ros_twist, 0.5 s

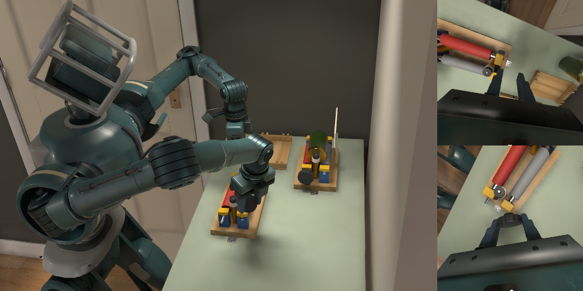R 401 75 123, -19 17 -97, 67 74 0, 46. L 327 299 138, 0 0 -100, -11 99 0, 30. Base. Camera 635 -919 957, -25 81 -53, 97 23 -9

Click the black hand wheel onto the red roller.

right_twist: {linear: {x: -0.094, y: -0.047, z: 0.012}, angular: {x: 0.52, y: 0.32, z: -0.96}}
right_gripper: {position: 0.037}
left_twist: {linear: {x: 0.000, y: 0.000, z: 0.000}, angular: {x: 0.00, y: 0.00, z: 0.00}}
left_gripper: {position: 0.030}
cmd_vel: {linear: {x: 0.000, y: 0.000}, angular: {z: 0.000}}
